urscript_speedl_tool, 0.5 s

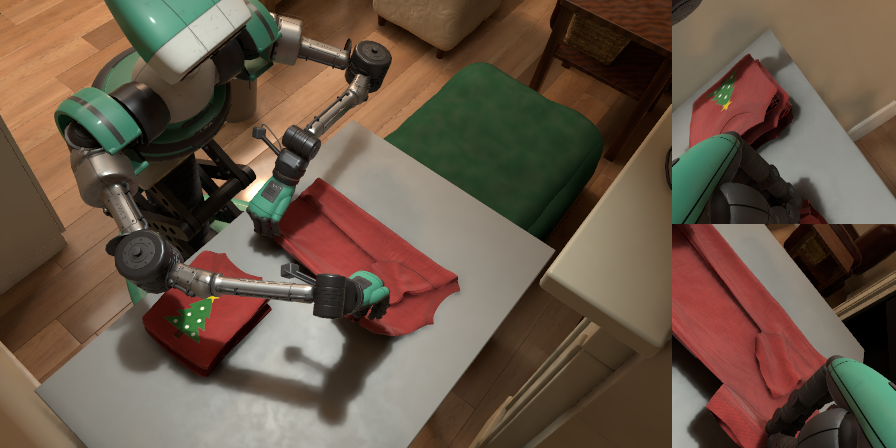R 103 1084 532, 11 99 -10, 57 3 82, 0, tips 14 38 124, 21 49 125, 6 49 125, -13 47 122, -28 49 109. L -102 1132 757, -2 100 -3, 61 3 79, 0, tips 14 -42 125, 21 -52 126, 3 -48 126, -13 -47 122, -28 -49 110. Base. Camera 1952, 4 83 56, 100 -5 0

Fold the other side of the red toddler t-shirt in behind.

speedl(in_tool([-0.020, 0.082, -0.056, 0.19, -0.10, 0.05]), a=5) # right
rq_move(255) # right
set_thumb([0.000, 0.000, 0.000]) # right
set_index([0.000, 0.000, 0.000]) # right
set_middle([0.000, 0.000, 0.000]) # right
set_ring([0.000, 0.000, 0.000]) # right
set_little([0.000, 0.000, 0.000]) # right
speedl(in_tool([-0.001, 0.036, -0.024, 0.23, -0.02, 0.00]), a=5) # left
rq_move(255) # left
set_thumb([0.000, 0.000, 0.000]) # left
set_index([0.000, 0.000, 0.000]) # left
set_middle([0.000, 0.000, 0.000]) # left
set_ring([0.000, 0.000, 0.000]) # left
set_little([0.000, 0.000, 0.000]) # left
set_base([0.000, 0.000, 0.000])
